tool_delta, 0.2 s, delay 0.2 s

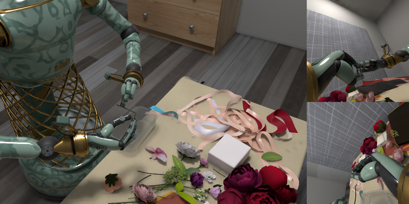R -61 484 487, 61 -19 77, 77 38 -51, 2, tips 13 31 104, 17 45 106, 4 46 105. L -87 506 569, -22 36 -91, -35 84 42, 0, tips 15 -33 90, 16 -42 91, 5 -37 54. Camera 1069, -1 65 76, 100 1 0

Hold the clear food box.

R498501491496490499541t500477500i500527500m500523500 L500500500t501493497i501506497m500500499
